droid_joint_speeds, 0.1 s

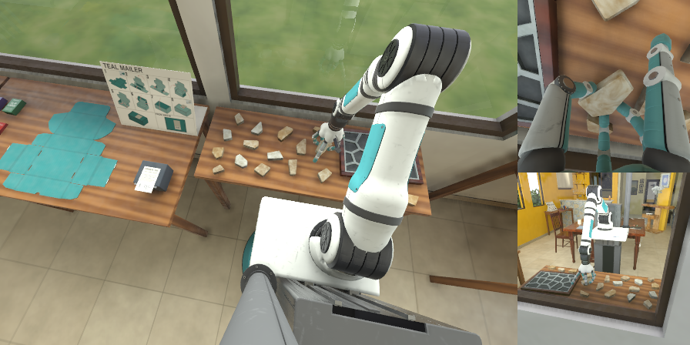R joints 3 46 108 1 25 -55, 553 -26 53, 1 0 -100, 63 78 1, 45, tips 0 -31 146, 99 -32 141, 17 24 146, -17 25 146, -100 -32 140. Torso joints 753. Base. Camera 1 197 894, 38 7 -92, 17 -98 0

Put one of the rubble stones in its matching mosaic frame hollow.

[0.31, 0.00, -0.21, 0.02, 0.25, 1.22, 0.81, 0.000, 0.000, 0.000, 0.000, 0.000, 0.000, 0.000, 0.000, 0.000, 0.000, 0.000, 0.000, 0.000, 0.000, 0.000, -0.001, 0.000, 0.000, 0.00]
